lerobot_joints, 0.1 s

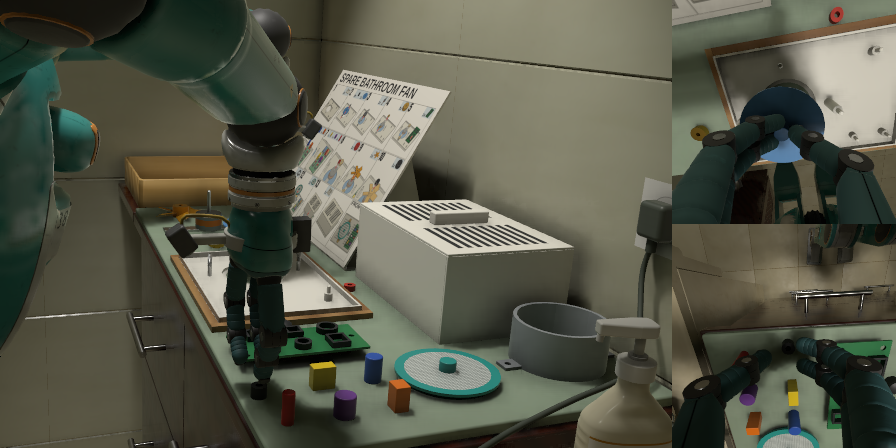R joints 82 103 -75 142 88 -70 -30, 313 -317 57, 1 0 -100, 0 100 0, 23, tips 0 -21 145, 12 20 146, -12 20 146. L joints 103 46 -72 113 -88 90 -12, 407 39 106, 0 0 -100, -20 -98 -1, 5, tips 0 13 145, 12 -7 146, -12 -12 147. Torso joints 436. Base. Camera 128 -963 362, 36 90 -25, 93 -35 6
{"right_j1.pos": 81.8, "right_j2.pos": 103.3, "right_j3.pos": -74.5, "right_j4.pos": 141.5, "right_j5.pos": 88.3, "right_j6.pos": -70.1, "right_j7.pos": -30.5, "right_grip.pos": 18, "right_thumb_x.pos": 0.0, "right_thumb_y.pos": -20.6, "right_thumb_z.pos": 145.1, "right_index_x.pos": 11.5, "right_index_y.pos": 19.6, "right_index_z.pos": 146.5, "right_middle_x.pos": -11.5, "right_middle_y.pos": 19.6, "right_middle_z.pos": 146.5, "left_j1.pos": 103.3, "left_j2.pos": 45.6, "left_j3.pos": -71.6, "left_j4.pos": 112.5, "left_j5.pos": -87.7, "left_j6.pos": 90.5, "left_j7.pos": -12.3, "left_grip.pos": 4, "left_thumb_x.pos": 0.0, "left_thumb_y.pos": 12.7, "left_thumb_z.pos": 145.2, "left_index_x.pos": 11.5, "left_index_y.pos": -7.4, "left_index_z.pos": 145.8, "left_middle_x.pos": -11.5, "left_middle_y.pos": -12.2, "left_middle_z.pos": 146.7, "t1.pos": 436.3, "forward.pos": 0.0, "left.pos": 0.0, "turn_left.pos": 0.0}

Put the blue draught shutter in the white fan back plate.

{"right_j1.pos": 81.8, "right_j2.pos": 103.3, "right_j3.pos": -74.5, "right_j4.pos": 141.6, "right_j5.pos": 88.4, "right_j6.pos": -70.1, "right_j7.pos": -30.5, "right_grip.pos": 18, "right_thumb_x.pos": 0.0, "right_thumb_y.pos": -20.9, "right_thumb_z.pos": 145.2, "right_index_x.pos": 11.5, "right_index_y.pos": 20.0, "right_index_z.pos": 146.7, "right_middle_x.pos": -11.5, "right_middle_y.pos": 20.0, "right_middle_z.pos": 146.7, "left_j1.pos": 100.4, "left_j2.pos": 43.2, "left_j3.pos": -73.9, "left_j4.pos": 112.0, "left_j5.pos": -92.1, "left_j6.pos": 88.0, "left_j7.pos": -11.7, "left_grip.pos": 0, "left_thumb_x.pos": 0.0, "left_thumb_y.pos": 8.6, "left_thumb_z.pos": 143.8, "left_index_x.pos": 11.5, "left_index_y.pos": -5.9, "left_index_z.pos": 145.1, "left_middle_x.pos": -11.5, "left_middle_y.pos": -7.8, "left_middle_z.pos": 145.1, "t1.pos": 436.1, "forward.pos": 0.0, "left.pos": 0.0, "turn_left.pos": 0.0}
